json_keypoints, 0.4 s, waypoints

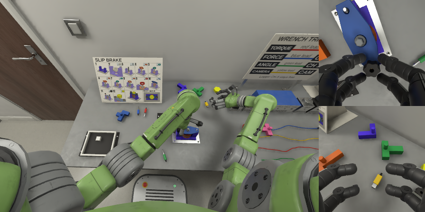R 588 -315 119, 56 55 -62, 70 -71 0, 39, tips 19 -28 130, 18 27 130, -18 28 130, -18 -27 131. L 390 -98 103, -1 0 -100, -92 40 0, 17, tips 19 16 147, 18 -17 147, -18 -17 147, -18 17 147. Base. Head 2 57. Camera 103 0 760, 55 2 -84, 4 -100 0
{"right": {"points": [521.5, -381.3, 194.0, 567.2, -294.0, 119.3, 609.0, -336.3, 119.1], "thumb": [18.8, -28.1, 130.3], "index": [18.4, 27.4, 130.0], "middle": [-18.4, 28.1, 130.1], "ring": [-18.4, -27.4, 130.5]}, "left": {"points": [390.8, -97.6, 222.9, 373.0, -90.5, 103.0, 407.4, -105.5, 102.9], "thumb": [18.6, 16.3, 146.7], "index": [18.4, -17.1, 146.6], "middle": [-18.4, -16.9, 146.6], "ring": [-18.4, 16.8, 146.6]}, "base": [0.0, 0.0, 0.000], "head": [0.035, 0.991]}

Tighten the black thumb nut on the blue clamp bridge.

{"right": {"points": [521.4, -381.2, 193.4, 566.9, -293.8, 118.6, 608.8, -336.2, 118.5], "index": [18.4, 27.0, 129.7], "middle": [-18.4, 28.4, 130.2], "ring": [-18.4, -27.3, 130.7]}, "left": {"points": [390.6, -97.4, 223.0, 373.5, -106.1, 103.1, 406.8, -89.8, 102.9], "thumb": [18.5, 16.2, 146.7], "index": [18.4, -16.8, 146.5], "middle": [-18.4, -17.0, 146.4], "ring": [-18.4, 16.7, 146.6]}}
